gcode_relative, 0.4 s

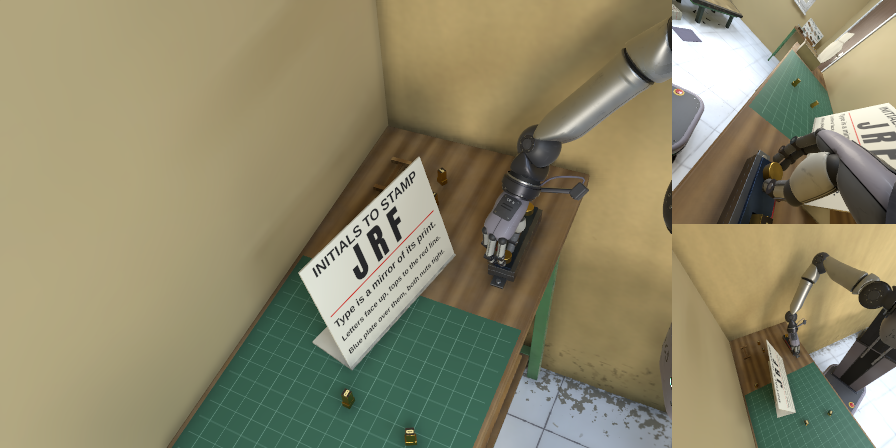R 296 -358 50, 0 0 -100, 57 82 0, 20, tips 12 23 105, 20 56 105, 6 55 105, -8 34 55. Base. Camera 325 428 1023, 22 -64 -74, -98 -18 -13

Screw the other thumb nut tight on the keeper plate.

G91 G1 X-0.1 Y-0.1 Z-0.7 A0.0 B0.0 C0.0 S3.2
M100 (thumb) 1.0 5.7 -1.7
M100 (index) 0.2 -2.6 -0.7
M100 (middle) -1.0 -2.7 -0.6
